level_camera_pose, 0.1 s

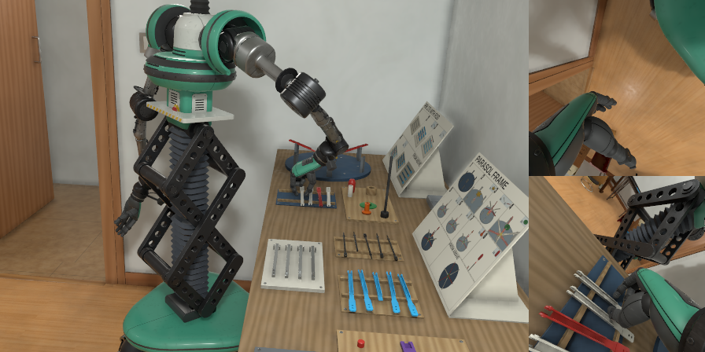R 150 645 1689, 3 97 25, -100 1 7, 8, tips 15 30 124, 15 63 126, 7 43 74, -10 40 66, -22 39 59. L -556 938 1981, -60 51 -62, 1 -76 -65, 96, tips 15 12 123, 21 -106 124, 4 -106 125, -13 -107 122, -28 -104 102. Base. Camera 1426, 1 33 94, 100 -4 0
R538661672503597525400501507008t500500500i500500500m500500500r500500500l500500500 L361734745440551438501424435096t500500500i500500500m500500500r500500500l500500500 B500500500

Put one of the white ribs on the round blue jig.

R538661672503597525400501507007t500501500i500498500
